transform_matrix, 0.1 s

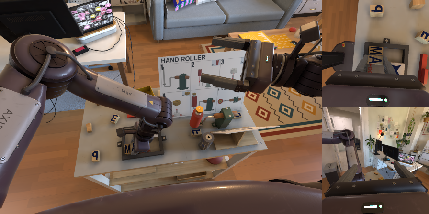R 406 -174 450, 48 87 -7, 87 -47 13, 110. L 370 70 44, 0 41 -91, 100 0 0, 44. Base. Head -8 56. Camera 125 -13 692, 55 -8 -83, -14 -99 0
right matrix: -0.081 0.873 0.480 0.406 0.124 -0.469 0.874 -0.174 0.989 0.130 -0.071 0.450; gripper: 0.110
left matrix: -0.001 1.000 -0.002 0.370 0.913 0.002 0.407 0.070 0.407 -0.001 -0.913 0.044; gripper: 0.044
base: 0.000 0.000 0.000
head: -0.140 0.976

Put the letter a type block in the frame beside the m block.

right matrix: -0.081 0.874 0.480 0.406 0.125 -0.469 0.874 -0.174 0.989 0.131 -0.072 0.450
left matrix: -0.002 1.000 0.000 0.371 0.914 0.002 0.406 0.071 0.406 0.000 -0.914 0.036; gripper: 0.034
